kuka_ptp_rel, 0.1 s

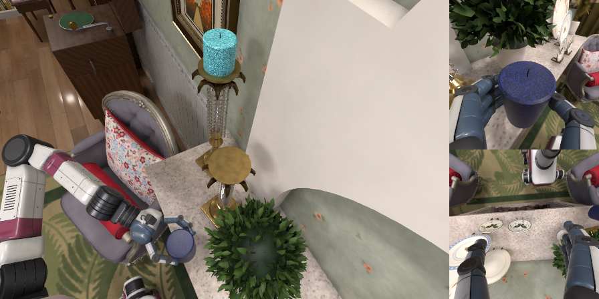R joints 170 23 41 68 -29 -112 -63, 443 -241 345, 0 0 -100, 0 100 0, 126, tips 0 -75 145, 23 74 147, 0 74 147, -23 74 147. L joints 137 73 66 139 -94 -27 116, 473 123 137, 57 -73 -38, -79 -62 0, 67, tips 0 44 145, 23 -38 147, 0 -40 146, -23 -40 147. Torso joints 209. Camera 485 -30 847, 30 45 -84, 88 -48 5

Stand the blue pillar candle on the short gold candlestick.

L: PTP_REL {A1 0.03, A2 0.16, A3 0.03, A4 0.10, A5 0.09, A6 -0.07, A7 -0.09}
L: GRIP(51.6)
